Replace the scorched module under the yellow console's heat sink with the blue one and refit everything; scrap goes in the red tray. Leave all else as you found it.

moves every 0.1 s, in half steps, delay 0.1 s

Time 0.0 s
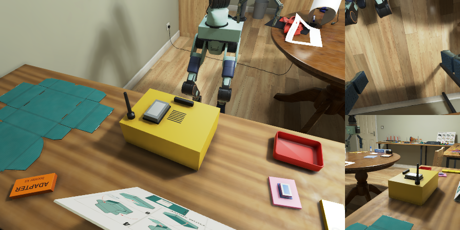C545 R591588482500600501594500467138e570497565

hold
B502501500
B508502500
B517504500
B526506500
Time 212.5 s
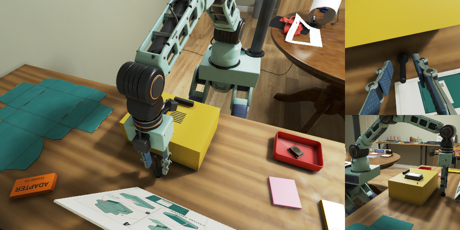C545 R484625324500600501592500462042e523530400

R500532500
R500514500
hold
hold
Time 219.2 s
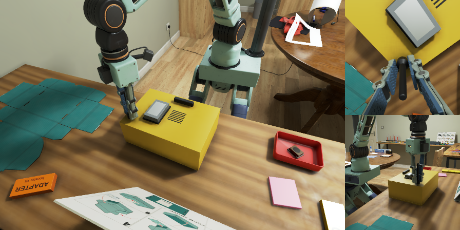C545 R463604361500600500554500416024e523513422

R497504499500620500500
R497504499500618500500
R497504499498618501500
R497504499498620501500
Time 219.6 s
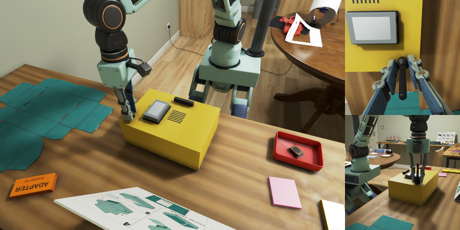C545 R463604361500600500469501405024e526513418

R497504499500620500500
R498504501500618500500e510504490
R498506501500620500500
R498506501500620500500
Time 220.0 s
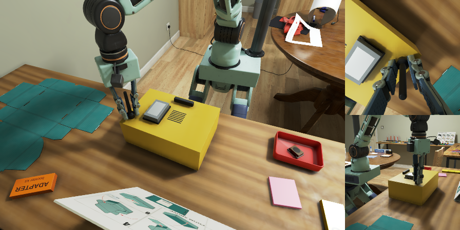C545 R463604360500600500406500465024e529514415

R498506501500620500500
R498506501500614500500
R499506503500598500500
R499506503500574500500
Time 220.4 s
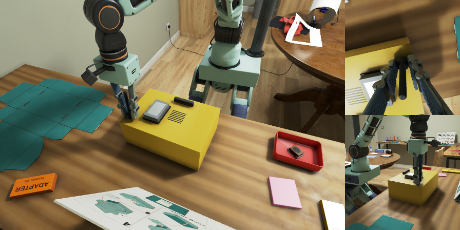C545 R463604360500600500414500550024e532516411

R499506503500540500500
hold
hold
R500500500500500500500
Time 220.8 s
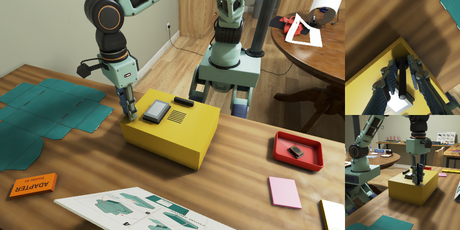C545 R463604361500600500436500577024e534516410

hold
hold
hold
R500500500500498500510
R500500500500500500506
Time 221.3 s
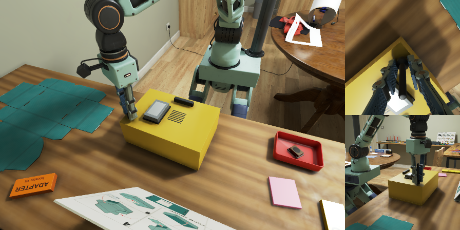C545 R463604361500600500436500577024e534516410

R500500500500500500500
hold
R500500500500496500500
R500502500500458500500
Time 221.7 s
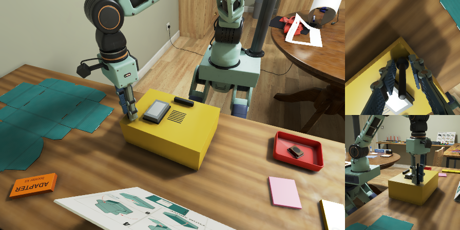C545 R463604361500600500436500577030e534516410

R501502502500412500500
R501502502500388500500
R500500500500382500500
R500498500500378500500
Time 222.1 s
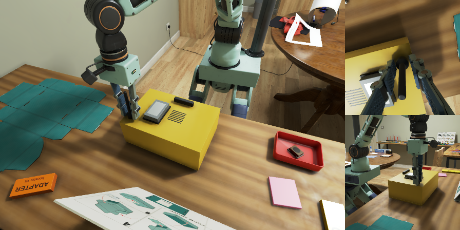C545 R463604361500600500406500533030e532515412

R500498500500380500500
R500500500500380500500
R500500500500380500500
R500500500500382500500
